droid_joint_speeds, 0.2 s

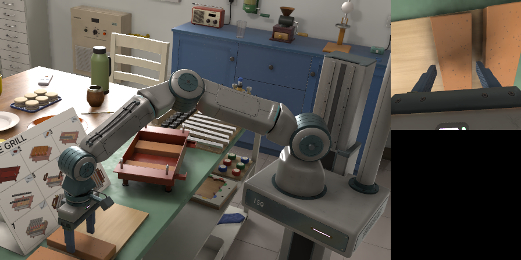R joints -122 -70 -126 69 -56 66 71, 607 -339 46, 0 0 -100, 96 28 0, 74. Torso joints 501. Base. Camera 1155 413 802, -72 -54 -43, -63 78 7

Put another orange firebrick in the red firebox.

[0.00, -0.01, -0.01, 0.01, -0.01, -0.02, 0.01, 0.32, 0.000, 0.000, 0.000, 0.00]
